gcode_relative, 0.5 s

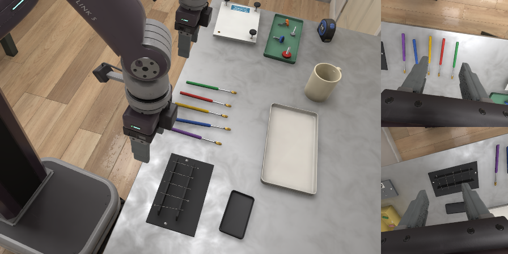R 460 -23 232, -1 0 -100, -4 100 0, 59. L 409 309 191, -1 0 -100, -5 100 0, 55. Camera 622 -331 762, -16 57 -81, 93 37 8

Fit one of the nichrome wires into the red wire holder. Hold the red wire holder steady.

T1 G91 G1 X53.2 Y7.0 Z-89.5 A-0.2 B-0.4 C2.5 S43.0
T2 G91 G1 X24.1 Y-1.1 Z-88.8 A0.0 B0.1 C2.4 S43.9
